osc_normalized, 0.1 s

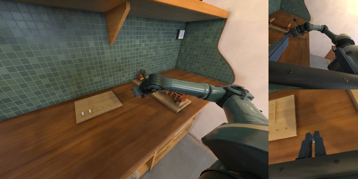R 527 -251 109, 72 8 -69, 12 -99 1, 8. L 347 164 381, 2 -99 -13, -98 -5 19, 110. Base. Head -26 32. Camera 110 -39 429, 76 -37 -53, -44 -90 0

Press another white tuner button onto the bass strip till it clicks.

[-0.037, -0.143, 0.034, 0.000, -0.001, 0.006, 1.00, 0.000, 0.000, 0.000, 0.000, 0.000, 0.000, -1.00, 0.000, 0.000, 0.000, 0.000, 0.000]
